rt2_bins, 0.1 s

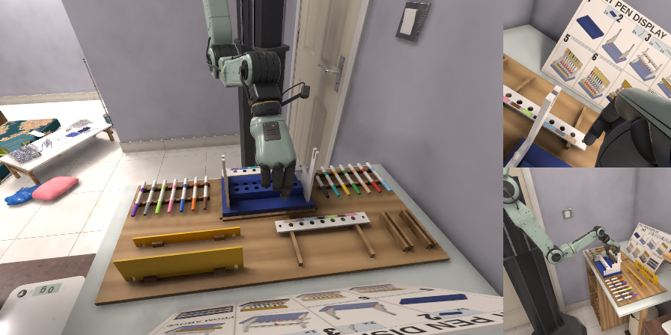R 182 584 108, -9 0 -100, 43 90 -4, 25, tips 19 25 149, 20 87 150, 8 53 89, -13 48 79. Base. Camera 453 913 489, -39 -68 -62, -86 51 -1

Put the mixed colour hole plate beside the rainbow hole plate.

0 126 144 126 123 117 128 199 128 128 128 128 128 128 128 128 128 128 128 128 128 128 128
